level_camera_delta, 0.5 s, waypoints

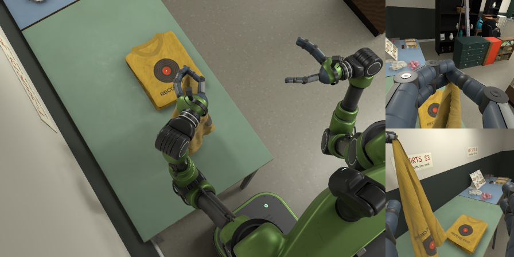R 324 1252 619, -95 0 33, 33 0 95, 126, tips 0 -75 146, 12 74 147, -12 74 147. L -31 1134 525, -14 17 97, 99 0 15, 0, tips 0 4 145, 12 -3 146, -12 -7 147. Base. Camera 2715, -1 96 29, 100 1 0

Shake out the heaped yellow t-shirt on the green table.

R501460500t500500500 L500461500500500500501t500478487i500516491m500520489
